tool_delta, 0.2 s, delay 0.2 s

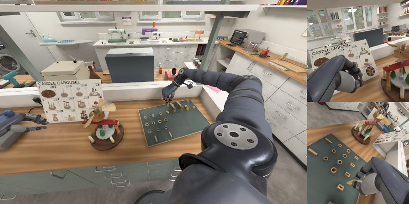R 103 505 542, 3 100 1, -95 3 -33, 0, tips 15 38 124, 17 52 126, 6 44 63, -10 42 56, -22 41 51. L -534 426 292, 53 78 34, 0 40 -92, 5, tips 15 -37 125, 21 -57 126, 4 -57 126, -12 -57 122, -28 -60 109. Base. Head -41 43. Camera 637, 0 68 73, 100 0 0

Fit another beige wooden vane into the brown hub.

R503577436496500489500t501509497i501490496m500500500r500499500l501499501 L500500500500500500501t500501501i500500500m500500500r500500500l500501500 B500500500 E500500
